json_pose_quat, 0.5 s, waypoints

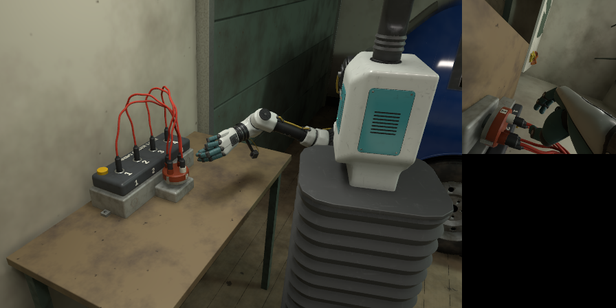R 480 -167 989, 93 21 -32, -18 98 12, 31, tips 15 24 124, 24 70 125, 6 70 125, -10 40 66, -21 39 60. Base. Camera 182 881 1567, 16 -87 -47, -98 -20 3
{"arm": {"position": [0.480, -0.167, 0.989], "rotation": [0.576, -0.038, 0.810, 0.102], "gripper": 0.031, "thumb": [0.015, 0.024, 0.124], "index": [0.024, 0.070, 0.125], "middle": [0.006, 0.070, 0.125], "ring": [-0.010, 0.040, 0.066], "little": [-0.021, 0.039, 0.060]}, "base": [0.000, 0.000, 0.000]}

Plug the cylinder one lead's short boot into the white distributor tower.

{"arm": {"position": [0.415, -0.182, 1.032], "rotation": [0.504, -0.039, 0.858, 0.091], "gripper": 0.035, "thumb": [0.015, 0.018, 0.124], "index": [0.024, 0.076, 0.125], "middle": [0.006, 0.076, 0.125], "little": [-0.021, 0.039, 0.059]}}
